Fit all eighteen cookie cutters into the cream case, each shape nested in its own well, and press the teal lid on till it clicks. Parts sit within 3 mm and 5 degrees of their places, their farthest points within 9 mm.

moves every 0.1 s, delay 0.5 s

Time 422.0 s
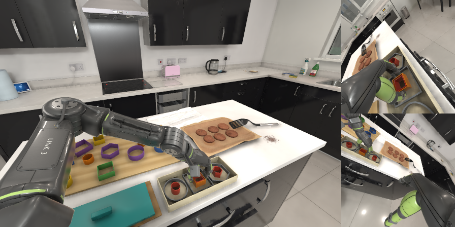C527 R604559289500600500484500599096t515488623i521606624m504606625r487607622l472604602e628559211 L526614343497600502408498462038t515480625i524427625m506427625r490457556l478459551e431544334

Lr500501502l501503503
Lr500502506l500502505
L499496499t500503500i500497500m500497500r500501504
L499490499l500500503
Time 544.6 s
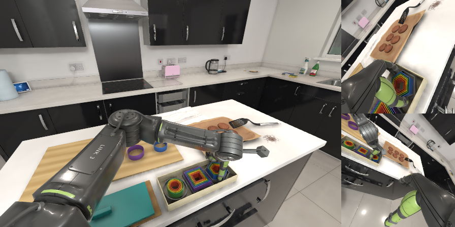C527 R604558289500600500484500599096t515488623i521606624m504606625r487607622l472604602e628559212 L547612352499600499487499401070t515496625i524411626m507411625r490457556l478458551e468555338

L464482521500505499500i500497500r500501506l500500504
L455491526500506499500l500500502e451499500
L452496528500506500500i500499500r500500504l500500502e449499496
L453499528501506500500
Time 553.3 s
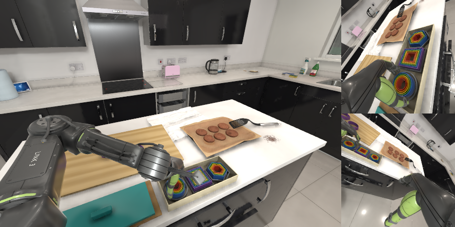C527 R604558289500600500484500599096t515488623i521606624m504606625r487607622l472604602e628559212 L504609333500600500463500407076t515498625i524408626m507408625r490459560l478460554e419554330

L452499529500496500500m500499500l501500502
L453499528500496501500
L453499528500496501500
L453499528501496500500l500501501
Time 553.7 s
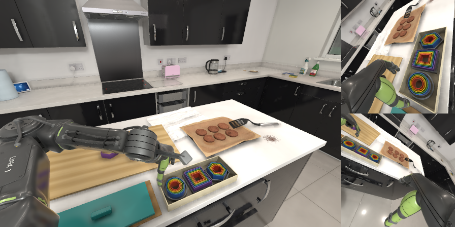C527 R604558289500600500484500599096t515488623i521606624m504606625r487607622l472604602e628559212 L491600342500600500466500406084t515503625i524404626m507404625r490460565l478460557e403555319

L453499528501497500500
L453499528501497500500
L453499528500496500500
L454500528500496501500
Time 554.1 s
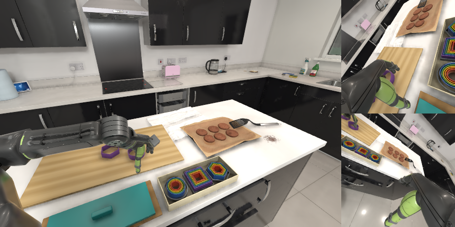C527 R605558289500600500484500599096t515488623i521606624m504606625r487607622l472604602e629559212 L471600355500600499472499404086t515504625i524403626m507403625r490460566l479460559e390558304

L458503525501496501500
L465507520501497500500
L476510514500498500500
L487510507
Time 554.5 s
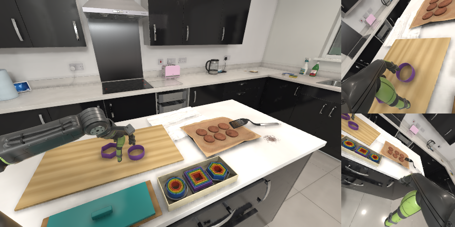C527 R605558289500600500484500599096t515488623i521606624m504606625r487607622l472604602e629559212 L450600368501600500477500403086t515504625i524403626m507403625r490460566l478461559e385559295

L496507501
hold
hold
hold
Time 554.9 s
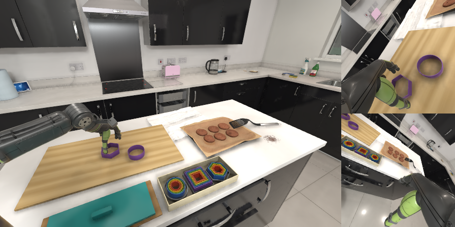C527 R605558289500600500484500599096t515488623i521606624m504606625r487607622l472604602e629559212 L433603379500600500482500402086t515504625i524403626m507403625r490460566l478461559e384558293

hold
hold
hold
L501498499
